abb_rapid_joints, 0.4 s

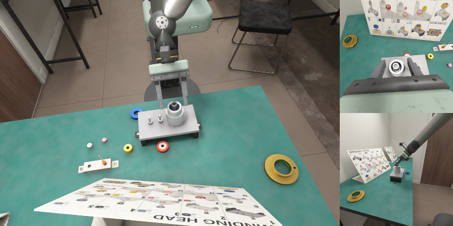R joints -40 51 -63 115 -68 -42 -92, 645 -58 151, 66 0 -75, -1 -100 -1, 61. Torso joints 496. Base. Camera 1053 -98 643, -61 4 -80, 14 99 -6
MoveAbsJ [-40.1,51.0,-63.2,114.7,-67.6,-41.7,-92.0], vmax, fine, tool0;
g_MoveTo 60.7;
Set_torso [496.2];
Set_base [0.0,0.0,0.0];

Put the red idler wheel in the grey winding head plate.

MoveAbsJ [-27.3,61.2,-65.5,84.3,-107.6,-59.6,-51.1], vmax, fine, tool0;
Set_base [0.1,0.1,0.0];
